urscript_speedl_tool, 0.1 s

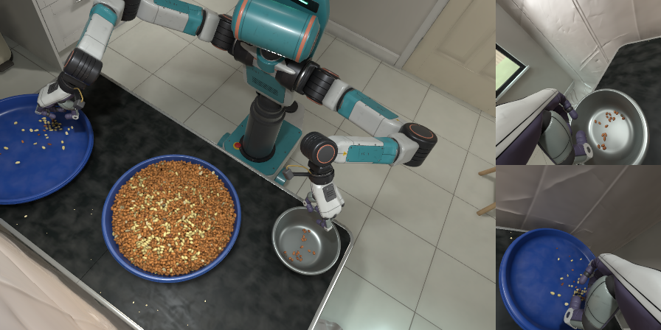R -426 861 628, 0 100 0, -100 0 -9, 9, tips 17 28 104, 18 67 105, 7 36 87, -9 31 78, -18 32 70. L 309 861 362, 0 100 0, -51 0 86, 9, tips 17 -28 104, 18 -67 105, 7 -36 87, -9 -32 78, -19 -32 70. Camera 1711, 12 85 51, 99 -14 0

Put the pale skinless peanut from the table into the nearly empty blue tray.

speedl(in_tool([-0.010, 0.011, 0.003, 0.00, 0.00, 0.00]), a=5) # right
rq_move(230) # right
set_thumb([0.000, 0.000, 0.000]) # right
set_index([0.000, 0.000, 0.000]) # right
set_middle([0.000, 0.000, 0.000]) # right
set_ring([0.000, 0.000, 0.000]) # right
set_little([0.000, 0.000, 0.000]) # right
speedl(in_tool([0.008, 0.001, 0.000, 0.00, 0.00, 0.00]), a=5) # left
rq_move(230) # left
set_thumb([0.000, 0.000, 0.000]) # left
set_index([0.000, 0.000, 0.000]) # left
set_middle([0.000, 0.000, 0.000]) # left
set_ring([0.000, 0.000, 0.000]) # left
set_little([0.000, 0.000, 0.000]) # left
